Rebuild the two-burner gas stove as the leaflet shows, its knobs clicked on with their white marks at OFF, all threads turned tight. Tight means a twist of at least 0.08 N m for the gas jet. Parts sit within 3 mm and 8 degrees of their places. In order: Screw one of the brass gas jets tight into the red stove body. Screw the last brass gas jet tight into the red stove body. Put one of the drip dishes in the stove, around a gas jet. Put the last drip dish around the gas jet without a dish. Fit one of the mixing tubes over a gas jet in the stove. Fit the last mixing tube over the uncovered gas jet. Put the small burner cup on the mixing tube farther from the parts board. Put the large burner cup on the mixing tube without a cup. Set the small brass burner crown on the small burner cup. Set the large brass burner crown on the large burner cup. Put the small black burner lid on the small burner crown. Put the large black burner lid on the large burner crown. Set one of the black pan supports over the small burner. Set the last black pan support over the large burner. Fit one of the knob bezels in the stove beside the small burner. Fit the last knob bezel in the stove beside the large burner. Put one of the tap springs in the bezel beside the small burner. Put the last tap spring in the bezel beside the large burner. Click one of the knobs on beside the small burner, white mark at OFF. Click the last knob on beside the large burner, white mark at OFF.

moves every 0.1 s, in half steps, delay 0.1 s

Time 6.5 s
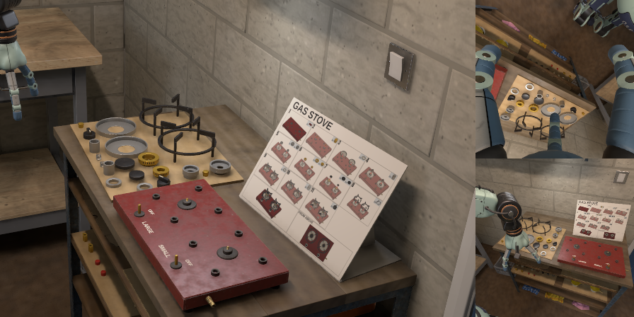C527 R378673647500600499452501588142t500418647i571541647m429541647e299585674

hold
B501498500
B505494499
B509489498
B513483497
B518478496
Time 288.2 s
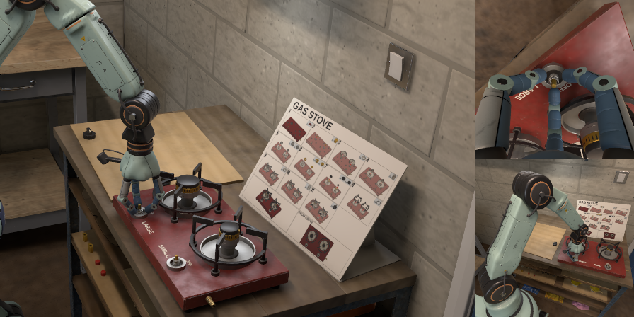C527 R457727626500600500566500575029t500476646i519511646m480511646e399602640

Rt500503500i500500501m501500500
Rt500504500i498499500m503499500
Ri497498500m503498500
R500496500t500494500i505503500m495503500
R500480500t500488500i509505500m490505500
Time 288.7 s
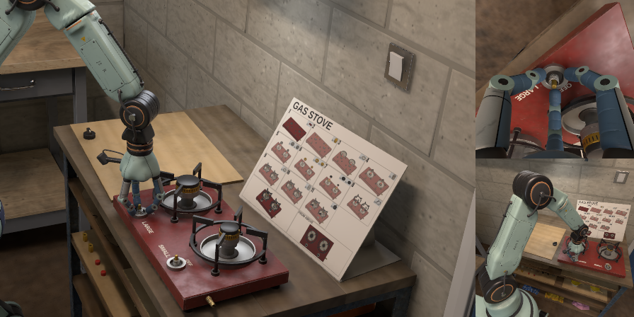C527 R457727626500600500566500575028t500478647i519511647m481511647e399602640

R500460503i508505500m492505500
R502436514t500495500i504502500m496502500
R505422530500504500500
R512428553500506500500t500501500
R516444573500508500500
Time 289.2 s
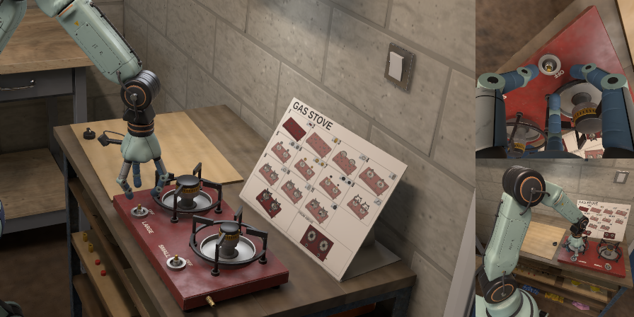C527 R458712631501600500567500574048t500467647i528516647m473516647e390596644

R518462591501512502500
R519476601501514502500
R518492603500512500500
R518506603500512500500
R517520596503512500500
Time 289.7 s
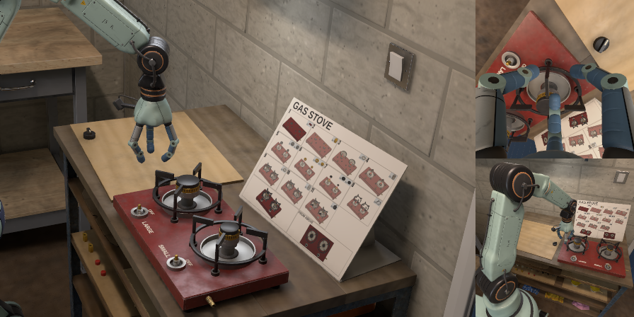C527 R463705657501600499575500566048t500468647i528516647m473516647e390597653

R518536591503512500500
R514556578503512500500
R511572562502512499500
R509580540502510499500
R503580521
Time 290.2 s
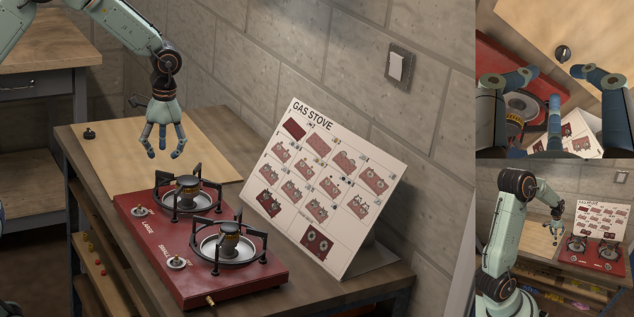C527 R467719679500600499582500557048t500468647i528516647m473516647e401605661

R499564508500502500500
R498544501
R500520500
R502506499502500499500
hold
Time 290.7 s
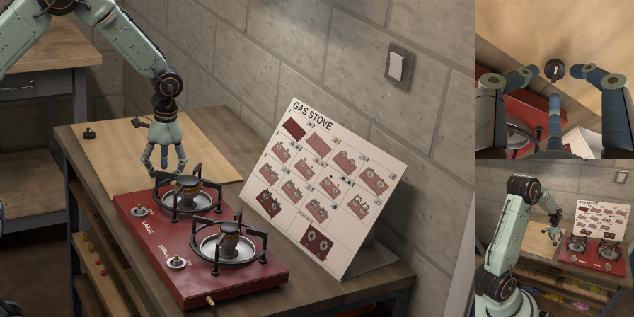C527 R468731681500600499583500556048t500468647i528516647m473516647e406610663

hold
R500516500
R499532498
R500536500
R500530500
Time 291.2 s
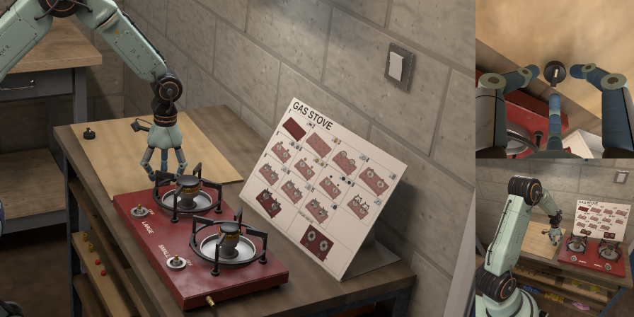C527 R468736680500600500583500556048t500468647i528516647m473516647e408612664

R500518500
R500506500
hold
hold
Rt500506500i495497500m504498500
hold
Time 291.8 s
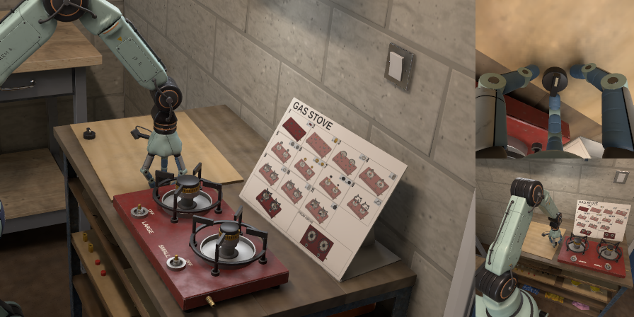C527 R468739680501600500583500556045t500470647i527515647m473515647e410614664

Rt500506500i495497500m504498500
Rt500506500i495497500m504497500
Rt500506500i495497500m504497500
Rt500501500i499499500m504497500
Rt500504498i494497497m504498498
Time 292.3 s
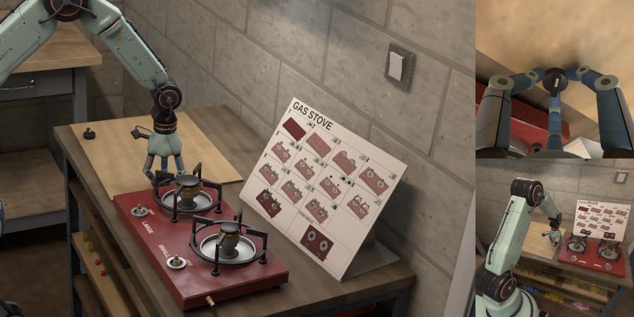C527 R468739680501600500583500556033t500477648i522512648m478512647e410614664

Rt500512495i485491493m513493494
Rt500516493i481489490m517490491
hold
Ri483489491
hold
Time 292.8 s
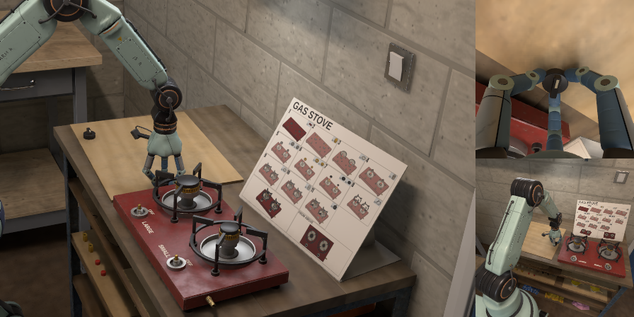C527 R468739680501600500583500556029t500478646i519512646m479511646e410614664

Ri483488491m517491492
hold
hold
R500482500
R499458498
R499432493500504500500
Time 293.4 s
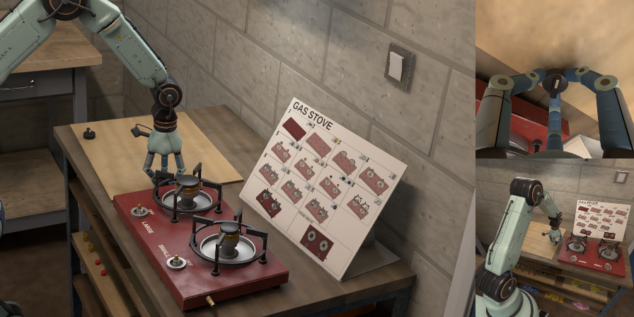C527 R468735680501600500583500556029t500478646i520512646m480512646e407611663

R502414485500508500500
R505412475501516502500t500515493i482488490m518490491
R507416465500526503500t500517492i480486488m520489489
R508430451498536501500t500519491i478485487m522488488
R510440438498544501500i476484486m523487487
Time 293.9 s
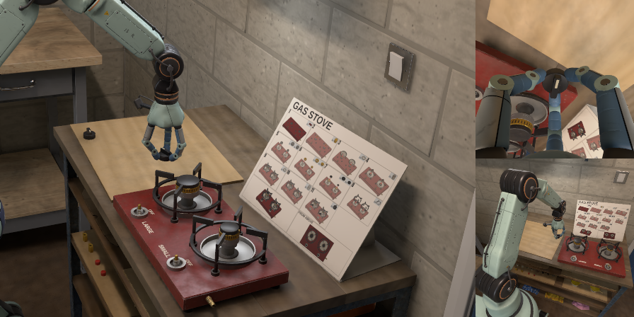C527 R469712672500600500593500538029t500479646i520511646m480512646e397602657

R514452424498550501500t500517492i479486488m520489489
R516460412498554501500t500515493i481488490m517490491
R515472405498556501500i482488491m517490492
R515482402498558501500t500514494i483489491m516491492
R516492399497558500500i482488490
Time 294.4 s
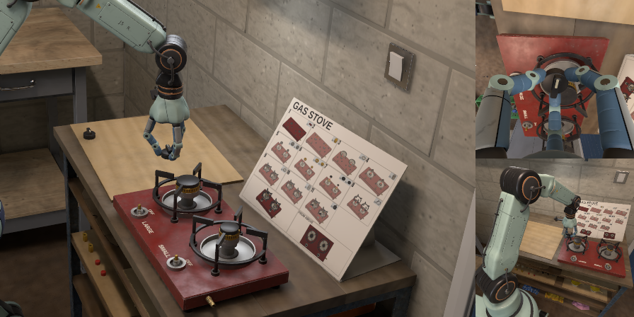C527 R472702648499600500599501486029t500478646i520511646m480512646e396600648

R517496398497556500500i483488491
R516500399497556500500t500515493i482488490m517490491
R516502399497556500500t500514494i483489491m515491492
R517500398497558500500
R517502398497558500500t500515493i481488490m517490491
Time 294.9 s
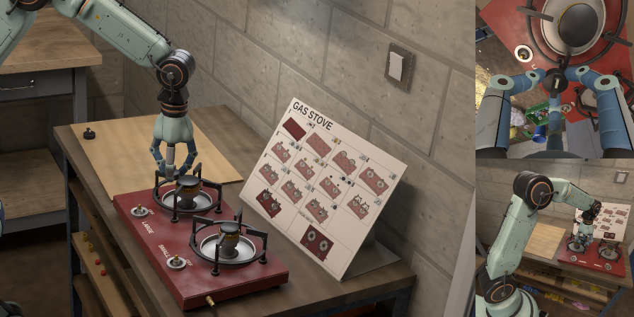C527 R477702619499600499577500437029t500478646i520511646m480512646e401603638

R517504398497556500500t500517492i479487488m519489490
R516506399497556500500t500519491i477485486m521487488
R516512399497554500500i476485486m522487488
R517520401497550500500
R515532407497542500500m522487487
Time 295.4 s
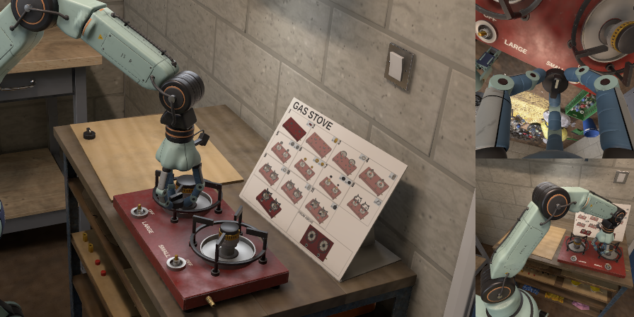C527 R481705591498600499536500407029t500478646i520511646m480511646e408611625

R513542417499534498500
R508552440499524498500
R506558461497516500500
R503550479497508500500
R502534493
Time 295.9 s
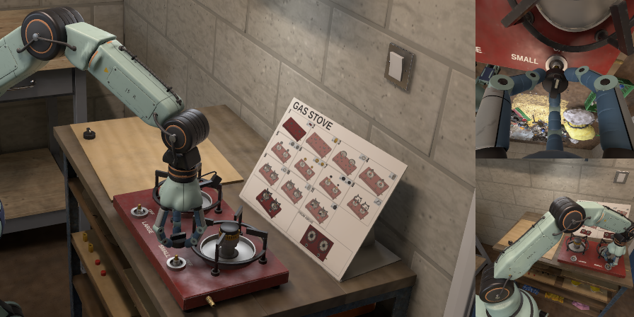C527 R483718576497600498515499401029t500478646i520511646m480511646e415621616

R500518500t500517492i479486488m519489490
R498506501t500514494i483488491m515491493
hold
hold
R500508500
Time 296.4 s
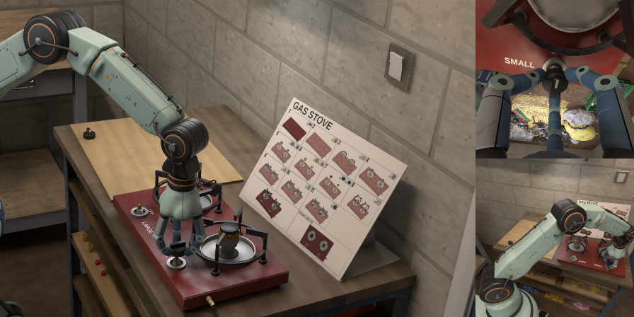C527 R483720576498600498515498401029t500478646i520511646m480512646e415622616

R499516498500502500500
R499516498
R500512500
R500510500t500515493m517490491
Rt500517492i480486489m519489490
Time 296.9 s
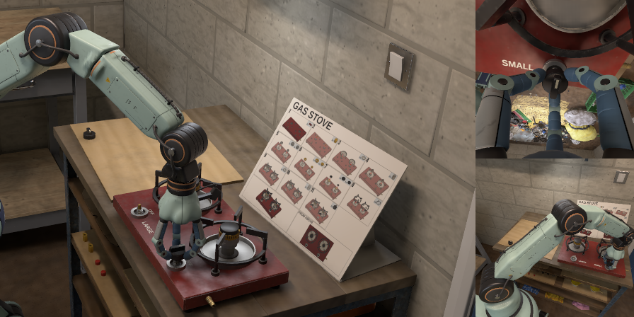C527 R483723576498600498514498401029t500478646i520511646m480511646e416623615

Rt500519491i478485487m521488488
Ri477485486m522487488
hold
R503508500
hold
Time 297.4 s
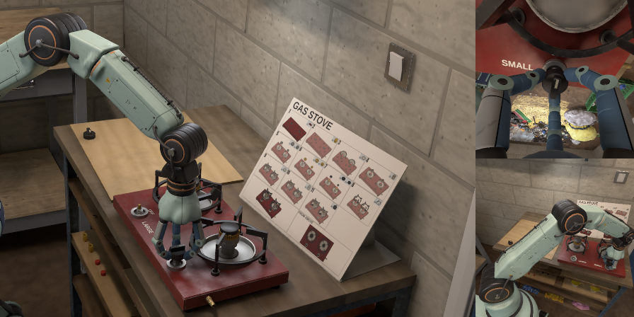C527 R483723576498600498514498401029t500478646i519511646m480511645e416623615

R501508502
hold
R500508500
R499506498
R500504497t500517492i480487489m519489490
R503500497t500514494i484489492m515491493
hold
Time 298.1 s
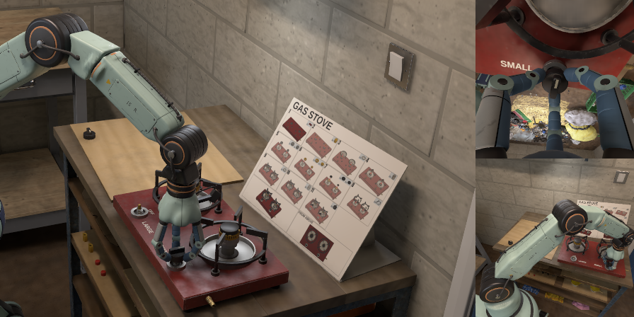C527 R483724576497600498514498401029t500478646i520511646m480511646e416624615

R503498500t500516493i483488491m517491492
Rt500518492i481487489m519490490
Rt500520491i479486488m522489488
Rt500520490i478485487m523488487
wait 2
R503508500
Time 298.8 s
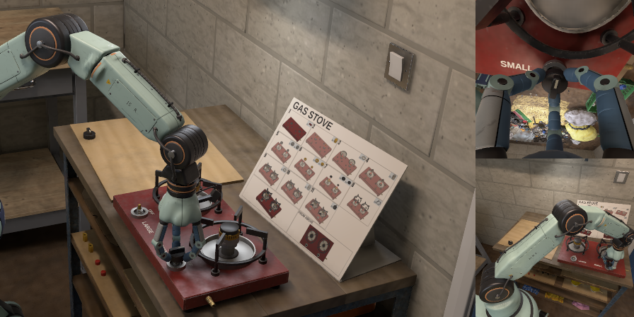C527 R483724576497600498514498401029t500478646i519511646m480511646e416624615

R501514502
R503516500
R502520499
R502522499
Rt500519491i476487486
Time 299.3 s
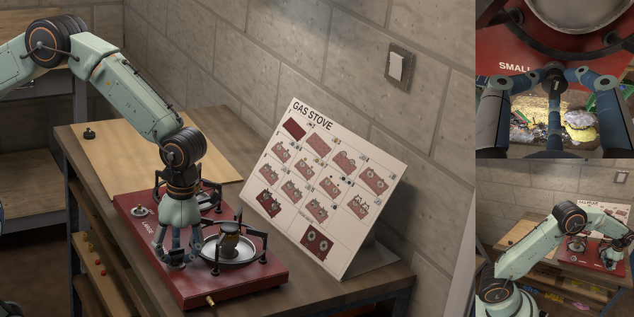C527 R483725576498600498514498401028t500478646i519511645m480511645e417624615

R503520500
hold
R502520499
hold
R502518499
R502510499
R502502499
R502498499
R502494499
hold
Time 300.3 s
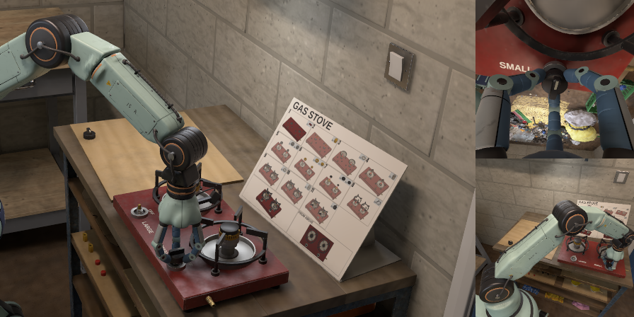C527 R483725576497600498514498401029t500478646i519511646m479511646e416624615

hold
R503498500t500515494i482489491m518490491
R503502500t500505498i494496497m506497497
Rt500499500i501500500m499500500
Rt500497500i503502500m498502500
Rt500495500i504502500m497502500
Rt500492500i507504500m495504500
Rt500494500m495504500
Rm498502500
